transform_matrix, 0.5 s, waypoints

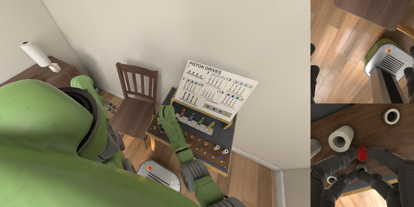R 393 123 24, 0 1 -100, -33 -94 -1, 9, tips 19 -12 146, 18 13 147, -18 1 143, -18 -11 147. L 259 505 184, 0 0 -100, 51 -86 0, 126, tips 18 74 147, 18 -74 147, -18 -74 147, -18 74 147. Base. Camera 95 36 828, 49 26 -84, 47 -88 0
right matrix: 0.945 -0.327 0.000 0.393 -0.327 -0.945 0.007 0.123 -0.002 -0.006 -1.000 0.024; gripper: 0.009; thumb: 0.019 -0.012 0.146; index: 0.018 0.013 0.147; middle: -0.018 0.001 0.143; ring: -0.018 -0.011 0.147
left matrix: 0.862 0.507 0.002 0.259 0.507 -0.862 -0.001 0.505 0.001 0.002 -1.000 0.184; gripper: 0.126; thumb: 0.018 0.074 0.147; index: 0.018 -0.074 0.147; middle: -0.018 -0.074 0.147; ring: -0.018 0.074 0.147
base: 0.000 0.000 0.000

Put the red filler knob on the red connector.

right matrix: 0.830 -0.558 0.002 0.395 -0.558 -0.830 -0.001 0.125 0.002 0.000 -1.000 0.049; gripper: 0.000; thumb: 0.019 -0.003 0.143; index: 0.018 -0.001 0.141; middle: -0.018 -0.005 0.140; ring: -0.018 0.004 0.140
left matrix: 0.867 0.499 0.000 0.259 0.499 -0.867 0.003 0.504 0.001 -0.003 -1.000 0.185
